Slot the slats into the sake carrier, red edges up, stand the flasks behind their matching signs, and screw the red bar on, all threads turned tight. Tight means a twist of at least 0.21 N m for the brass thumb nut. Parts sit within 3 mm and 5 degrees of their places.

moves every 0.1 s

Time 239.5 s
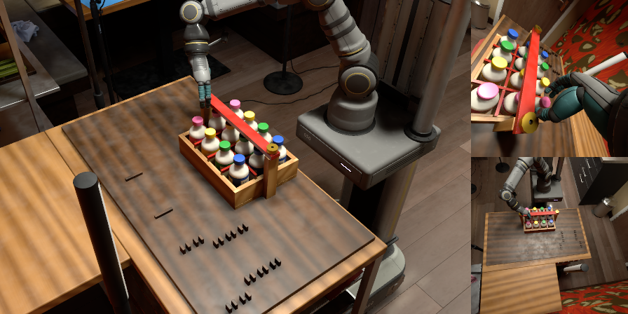C543 R478700518500600500511500401035t515518604i520566605m505566605e548634540

R499501525t495493501
R511501523t498491501
R520501513t501492500
R525500502t504493500
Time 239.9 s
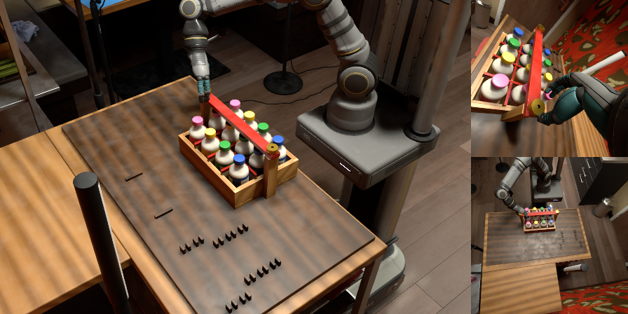C543 R479700524499600500511500401042t506511604i520566605m505566605e549634542

R521500489t506497500
R513500480t508502501
R500500476t507506501
R489500477t504510501
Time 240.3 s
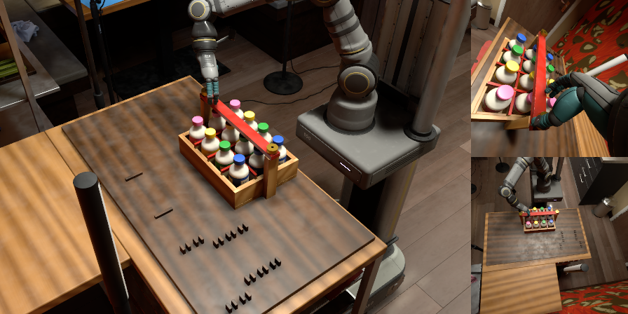C543 R484700521500600500511500401051t515502604i520566605m505566605e553631540

R476500484t500512500
R469500494t496513500
R470501510t493511499
R478501525t488505500
